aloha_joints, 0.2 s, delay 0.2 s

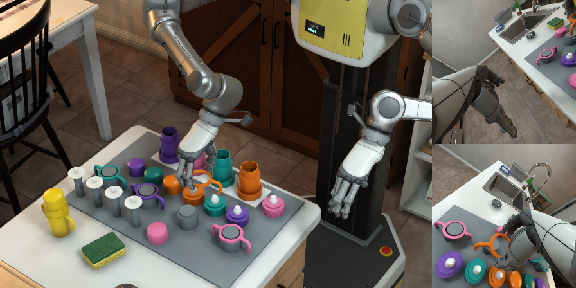R joints 86 35 -81 85 -125 73 -98, 694 -17 152, 1 0 -100, 99 -13 1, 53, tips 12 12 134, 26 82 136, 7 82 135, -11 44 62. L joints 28 76 -35 136 44 -75 65, 552 333 183, 0 0 -100, -100 -1 0, 104, tips 9 10 133, 25 -112 135, 7 -113 135, -11 -113 131. Torso joints 838. Base. Camera 1700 908 1366, -59 -51 -63, -63 77 -3
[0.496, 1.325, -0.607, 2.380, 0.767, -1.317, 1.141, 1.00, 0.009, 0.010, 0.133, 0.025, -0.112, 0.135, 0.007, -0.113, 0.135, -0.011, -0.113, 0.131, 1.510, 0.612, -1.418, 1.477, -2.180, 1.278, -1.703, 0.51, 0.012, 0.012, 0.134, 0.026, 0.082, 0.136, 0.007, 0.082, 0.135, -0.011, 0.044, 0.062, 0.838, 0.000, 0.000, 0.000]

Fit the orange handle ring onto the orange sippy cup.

[0.496, 1.324, -0.607, 2.377, 0.767, -1.316, 1.139, 1.00, 0.009, 0.010, 0.133, 0.025, -0.112, 0.135, 0.007, -0.113, 0.135, -0.011, -0.113, 0.131, 1.498, 0.780, -1.409, 1.744, -1.981, 0.927, -2.328, 0.37, 0.013, 0.031, 0.132, 0.025, 0.072, 0.134, 0.007, 0.072, 0.133, -0.011, 0.046, 0.060, 0.838, 0.000, 0.000, 0.000]
